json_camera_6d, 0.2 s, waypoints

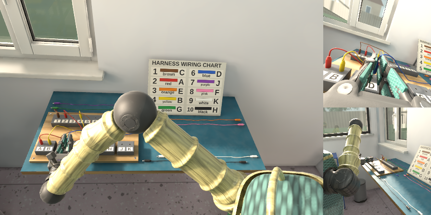R -404 142 1007, -6 -70 71, 99 3 11, 11. Base. Camera 931, 10 -72 -69
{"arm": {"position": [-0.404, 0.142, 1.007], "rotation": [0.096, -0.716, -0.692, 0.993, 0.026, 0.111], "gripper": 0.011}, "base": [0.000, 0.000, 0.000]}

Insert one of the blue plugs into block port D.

{"arm": {"position": [-0.404, 0.140, 1.008], "rotation": [0.097, -0.718, -0.689, 0.993, 0.024, 0.115], "gripper": 0.000}, "base": [0.000, 0.000, 0.000]}
